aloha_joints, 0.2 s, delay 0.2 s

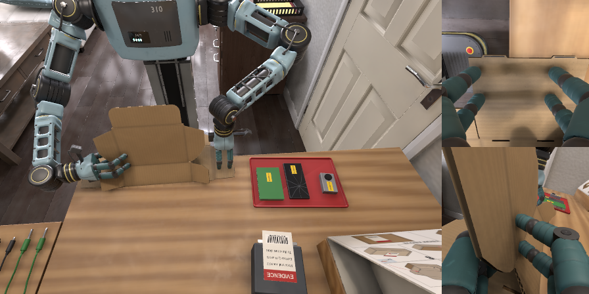R joints 37 29 -41 55 130 -94 -27, 463 -103 881, -28 96 -7, 93 29 23, 0, tips 19 -6 131, 19 6 130, -19 10 130, -19 -4 130. L joints 75 56 -97 110 75 -74 -123, 425 218 816, 0 0 -100, 100 1 0, 75, tips 19 45 131, 19 -46 130, -19 -46 130, -19 45 131. Torso joints 683. Base. Camera 893 174 1478, -61 5 -79, 8 100 0
[1.310, 0.975, -1.694, 1.912, 1.312, -1.299, -2.149, 0.67, 0.019, 0.045, 0.131, 0.019, -0.046, 0.130, -0.019, -0.046, 0.130, -0.019, 0.045, 0.131, 0.649, 0.500, -0.713, 0.956, 2.265, -1.642, -0.470, 0.00, 0.019, -0.006, 0.131, 0.019, 0.006, 0.130, -0.019, 0.010, 0.130, -0.019, -0.004, 0.130, 0.683, 0.000, 0.000, 0.000]

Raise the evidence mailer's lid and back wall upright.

[1.297, 0.971, -1.703, 1.897, 1.302, -1.280, -2.166, 0.65, 0.019, 0.045, 0.131, 0.019, -0.044, 0.131, -0.019, -0.045, 0.131, -0.019, 0.044, 0.131, 0.593, 0.523, -0.664, 0.999, 2.373, -1.462, -0.053, 0.00, 0.019, 0.014, 0.119, 0.019, -0.021, 0.112, -0.019, -0.020, 0.112, -0.019, 0.022, 0.111, 0.682, 0.000, 0.000, 0.000]
